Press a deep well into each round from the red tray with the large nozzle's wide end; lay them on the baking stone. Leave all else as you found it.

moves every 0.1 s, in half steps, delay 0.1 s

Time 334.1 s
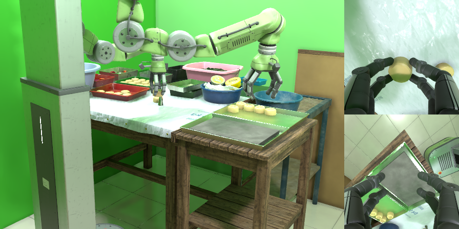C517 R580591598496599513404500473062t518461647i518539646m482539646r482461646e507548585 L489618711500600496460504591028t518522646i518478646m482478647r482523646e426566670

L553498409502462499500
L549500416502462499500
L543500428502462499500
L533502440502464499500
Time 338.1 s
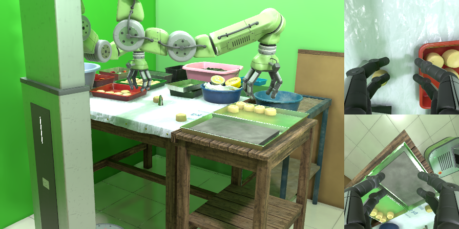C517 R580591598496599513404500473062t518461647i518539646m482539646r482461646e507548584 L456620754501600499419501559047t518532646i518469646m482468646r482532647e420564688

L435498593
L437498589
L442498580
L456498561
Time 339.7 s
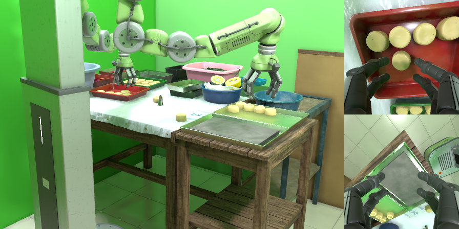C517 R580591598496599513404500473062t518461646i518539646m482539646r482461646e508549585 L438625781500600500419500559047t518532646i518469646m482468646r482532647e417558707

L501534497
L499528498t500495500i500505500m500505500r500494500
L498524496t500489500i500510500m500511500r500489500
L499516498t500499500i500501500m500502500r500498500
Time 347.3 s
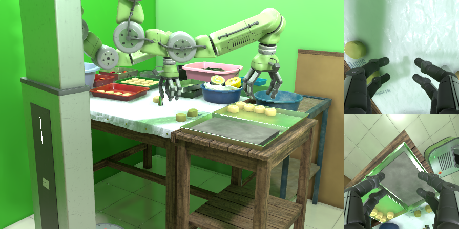C517 R580591598496599513404500473062t518461647i518539646m482539646r482461646e508549585 L493620706501600498452502588047t518532646i518469646m482469646r482531647e426571668

L404502562499542503500
L411500570499542503500
L414500572499542503500
L419500577498542501500
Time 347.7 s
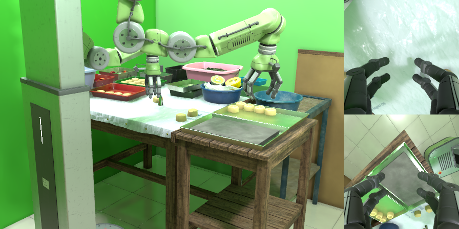C517 R580591598496599513404500473062t518461647i518539646m482539646r482461646e508549585 L474620720501600497481503598047t518532646i518469646m482469646r482531647e418570669

L422502582498542501500
L429500587501542502500
L432500588501542502500
L434500591500542500500
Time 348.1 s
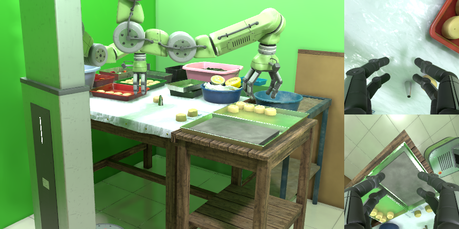C517 R580591598496599513404500473062t518461647i518539646m482539646r482461646e508549585 L457621740499600495516505599047t518532646i518469646m482469646r482531647e417567677

L437498592500540500500
L444498588500538500500
L449500581501534502500
L460498561503526501500
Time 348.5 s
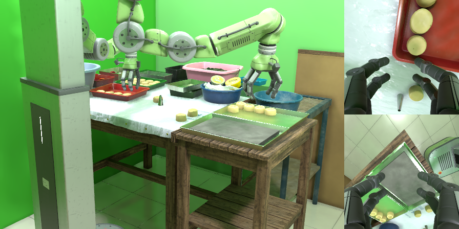C517 R580591598496599513404500473062t518461646i518539646m482539646r482461646e508549584 L445621758498600494542506590047t518532646i518469646m482469646r482531647e418562690

L476498539502518499500
L487498518
hold
hold
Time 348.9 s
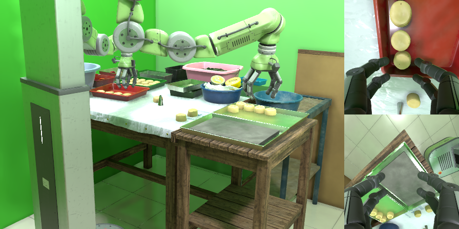C517 R580591598496599513404500473062t518461647i518539646m482539646r482461646e508549585 L442621764498600495549506587047t518532646i518469646m482469646r482531647e417560694

hold
hold
hold
hold
L501500497
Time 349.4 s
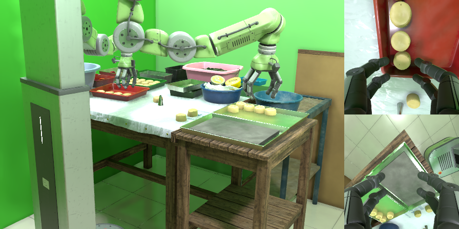C517 R580591598496599513404500473062t518461646i518539646m482539646r482461646e508549585 L442621764498600495549505587047t518532646i518469646m482469646r482531647e417561694

hold
L499498498
hold
hold
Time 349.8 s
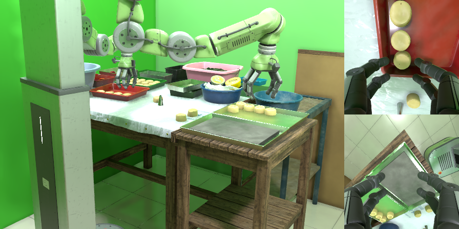C517 R580591598496599513404500473062t518461647i518539646m482539646r482461646e508549585 L442621764498600495549505587047t518532646i518469646m482469646r482531647e417561694

Re503502501 L497512499e501492502
L499526498
L499536498
L499540498
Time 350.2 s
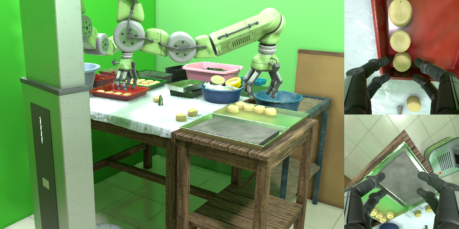C517 R580591598496599513404500473062t518461647i518539646m482539646r482461646e508549585 L442626764498600495549506587047t518532646i518469646m482469646r482531647e417560694

L499536498
L499530498t500498500i500502500m500502500r500497500
L497526499t500492500i500508500m500508500r500492500
L499522498t500499500i500501500m500501500r500498500
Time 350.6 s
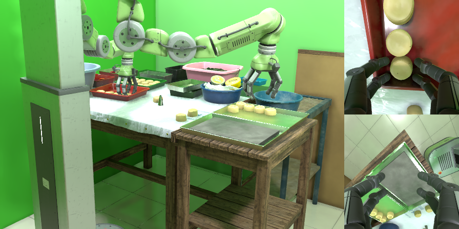C517 R580591598496599513404500473062t518461647i518539646m482539646r482461646e508549585 L442633764498600495549506587039t518527646i518472646m482473646r482527647e418562694

L499512498t500499500i500501500m500501500r500498500
Lt500499500i500501500m500501500r500498500
hold
Li500502500
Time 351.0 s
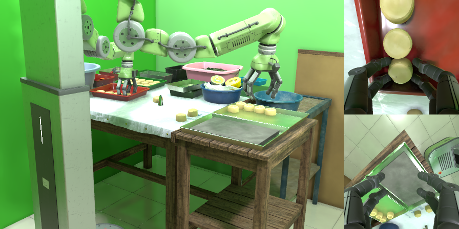C517 R580591598496599513404500473062t518461647i518539646m482539646r482461646e508549585 L442635763498600495549506587037t518527646i518473646m482474646r482525647e418563694

hold
Lt500499500i500501500m500502500
Li500501500r500499500
hold
Li500501500
Lr500498500
Li500501500
L497496499t500499500
L497486499i500501500m500502500
L498472501
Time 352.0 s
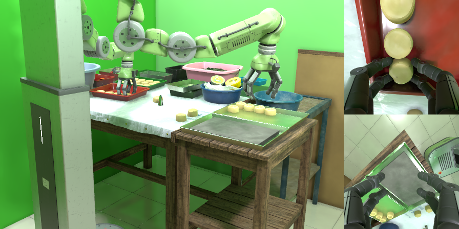C517 R580591598496599513404500473062t518461647i518539646m482539646r482461646e508549585 L442634763498600495549505587033t518525646i518475646m482475646r482524647e417563694

L500458500i500501500
L499454498t500499500i500501500
L499458498i500501500m500501500r500499499
L499468498i500501500m500501500
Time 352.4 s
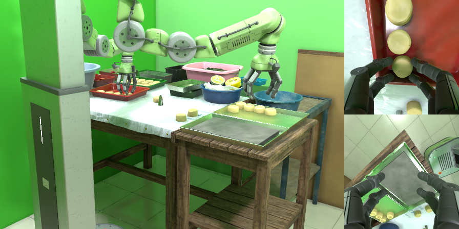C517 R580591598496599513404500473062t518461647i518539646m482539646r482461646e508549585 L442626764498600496549505587032t518524646i518476646m482477646r482523647e417561694

L497482499t500497500i500503500m500503500r500498500
Lt500499500i500501500m500501500
Li500499500r500501500
Lt500499500i500500501r500499500
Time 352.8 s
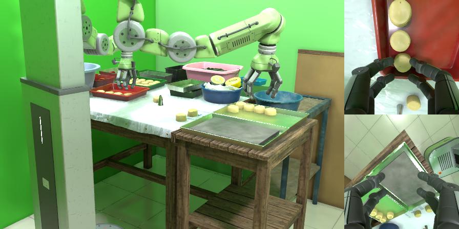C517 R580591598496599513404500473062t518461647i518539646m482539646r482461646e508549585 L442623764498600495549505587028t518522646i518478646m482478646r482521646e417560694

L499494498t500501500i500499500m500499500r500501500
L498488496496500502500t500505500i500496500m500495500r500505500
L498488496495502503500t500509500i500492500m500491500r500509500
L498492496493502504500t500508500i500492500m500491500r500509500
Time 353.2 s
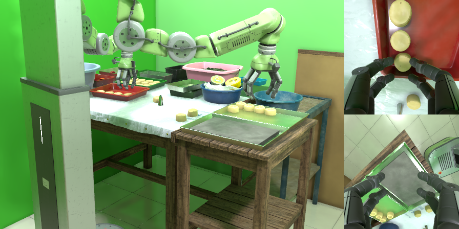C517 R580591598496599513404500473062t518461646i518539646m482539646r482461646e508549585 L442621763497600493550507587036t518527646i518474646m482474646r482526646e418559695

L498496496495502503500
hold
L499498498
hold
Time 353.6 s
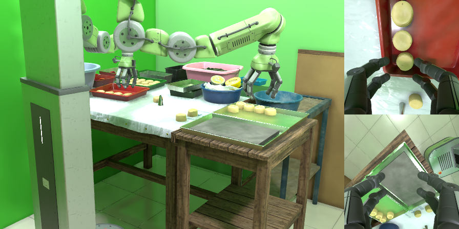C517 R580591598496599513404500473062t518461646i518539646m482539646r482461646e508549585 L442620763495599491550510586046t518531646i518469646m482468646r482531646e418558696

hold
L499508498502500499500
L502520499507500496500
L504532498511500494500
L504540498514500492500
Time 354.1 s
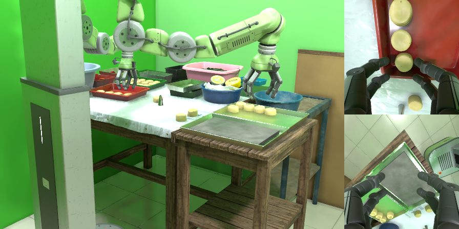C517 R580591598496599513404500473062t518461646i518539646m482539646r482461646e508549585 L443624763497600495550506586047t518531646i518469646m482468646r482531646e418560694

L502540499511500494500
L499534498t500499500i500501500m500501500r500499500
L500528500t500494500i500506500m500506500r500494500
L500526500t500490500i500511500m500511500r500489500
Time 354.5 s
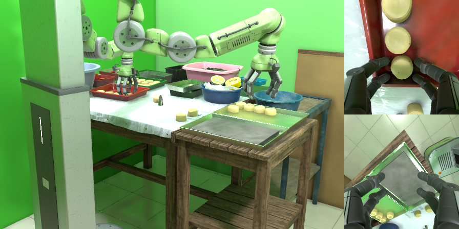C517 R580591598496599513404500473062t518461646i518539646m482539646r482461646e508549585 L443633763500600499550501586040t518528646i518471646m482471646r482529646e417564691

L499516498502500499500t500499500i500502500m500502500r500498500
Lt500499500i500502500m500502500r500498500
L497500499t500499500i500502500m500502500r500498500
Li500503500
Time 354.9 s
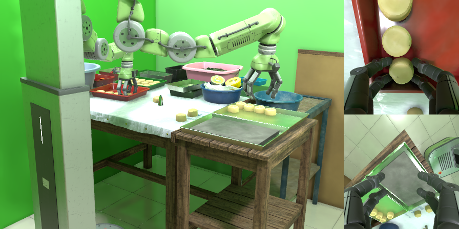C517 R580591598496599513404500473062t518461647i518539646m482539646r482461646e508549585 L443635763500600500550500586033t518525647i518476646m482475646r482525646e417565691

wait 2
Lt500499500
hold
Lt500499500i500502500m500502500
Lt500499500r500498500
hold
Lt500498500
hold
Lm500502500
L499490498i500502500r500498500
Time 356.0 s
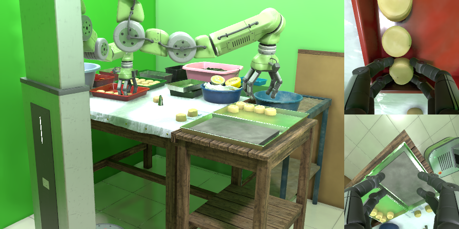C517 R580591598496599513404500473062t518461646i518539646m482539646r482461646e508549585 L443635763500600500550500586028t518522647i518478647m482477647r482523647e417565691

L499476498
L497462499t500498499m500502499
L497454499i500502499r500498499
L499456498m500502499
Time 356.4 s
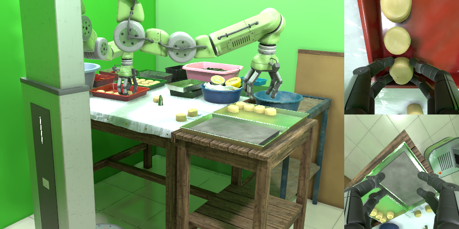C517 R580591598496599513404500473062t518461646i518539646m482539646r482461646e508549585 L443629763500600500550500586027t518521646i518478647m482478647r482522647e416563690

L499462498t500499500
L500476500m500502500
hold
hold
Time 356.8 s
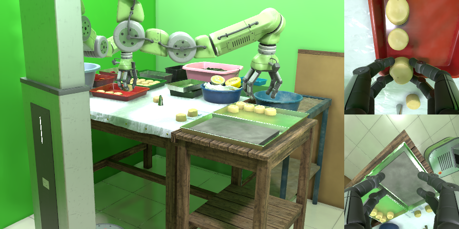C517 R580591598496599513404500473062t518461647i518539646m482539646r482461646e508549585 L443622763500600500550500586025t518521646i518479646m482478646r482521646e416562691

hold
L505488488
L514480472
L529480450500496500500
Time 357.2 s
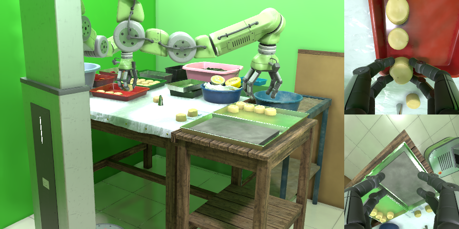C517 R580591599496599513404500473062t518461646i518539646m482539646r482461646e508549585 L444621762500600500550500586025t518521646i518479646m482479646r482521646e417562689

L540486437500490500500
L536490446500480500500
L526494460497470499500
L520498466497464499500
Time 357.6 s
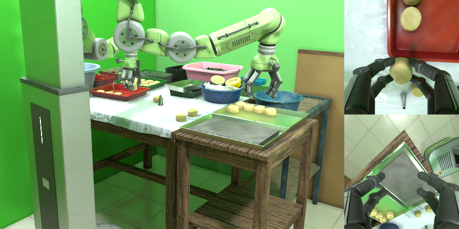C517 R580591598496599513404500473062t518461647i518539646m482539646r482461646e508549585 L452618751500600501541499591025t518521646i518479646m482479646r482521646e417564681

L523500462499462498500
L528498455500462500500
L531498449498464501500
L538498440500464500500
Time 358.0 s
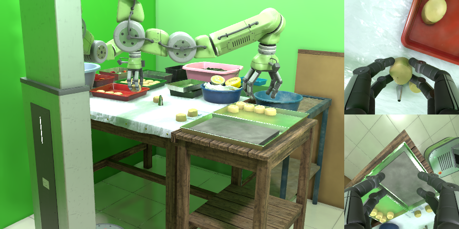C517 R580591599496599513404500473062t518461647i518539646m482539646r482461646e508549585 L457618742500600500514500599025t518521646i518479646m482479646r482521646e417566676

L542500436499464498500
L543498433499464498500
L543498433497464499500
L543500433497464499500
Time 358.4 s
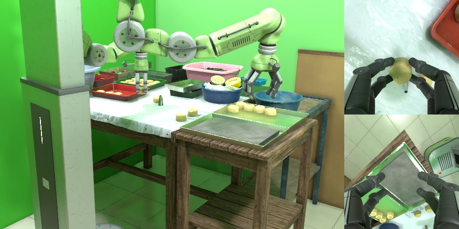C517 R580591598496599513404500473062t518461647i518539646m482539646r482461646e508549585 L467618728500600501487499599025t518521646i518479646m482479646r482521646e417569669

L543500433500462500500
L545498432500462500500
L543498433499464498500
L539500438499464498500
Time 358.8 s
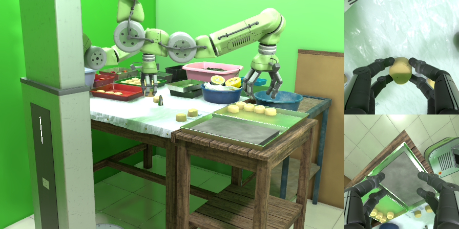C517 R580591598496599513404500473062t518461646i518539646m482539646r482461646e508549585 L476618713499600501460499592025t518520646i518479646m482479646r482521646e418571665

L537500443497464499500
L532500450497464499500
L527502458499462498500
L521504463499462498500
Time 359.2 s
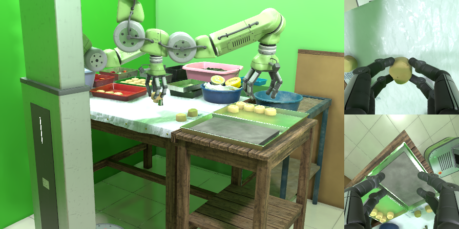C517 R580591598496599513404500473062t518461646i518539646m482539646r482461646e508549585 L485619701500600500434499575025t518520646i518479646m482479646r482521646e419572663

L520504466499466498500
L525510459499472498500
L533520448499480498500
L535536447
